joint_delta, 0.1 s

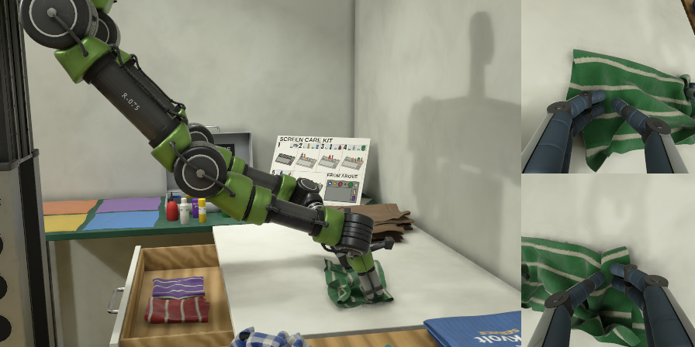R joints 1 34 37 66 -66 55, 720 -105 825, 39 27 -88, 3 -96 -29, 8, tips 0 -13 145, 12 11 147, -12 12 147. L joints 1 35 34 69 -69 38, 724 88 828, 49 -34 -80, -24 -94 25, 8, tips 0 13 146, 12 -12 146, -12 -12 146. Torso joints 699. Base. Camera 292 -1324 1326, 14 98 -17, 99 -14 -2

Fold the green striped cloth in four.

R500504490502502495501t500500500i500500500m500500500 L500503494501501497501t500500500i500501499m500500500 B500500500
